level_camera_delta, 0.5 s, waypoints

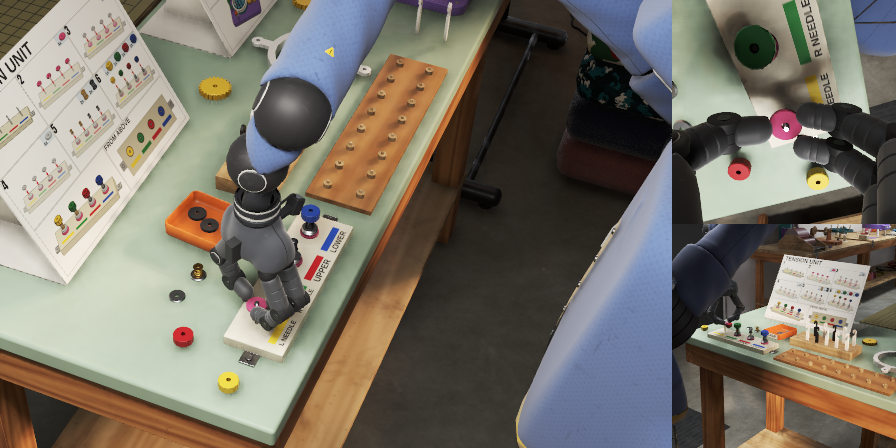R -44 1156 1041, 0 100 2, 72 2 -69, 18, tips 0 -21 159, 15 19 160, -15 19 160. Base. Camera 2071, 4 69 72, 100 -6 0

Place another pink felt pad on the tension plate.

R500513499499500500485t500504497i500497499m500495497 B500500500
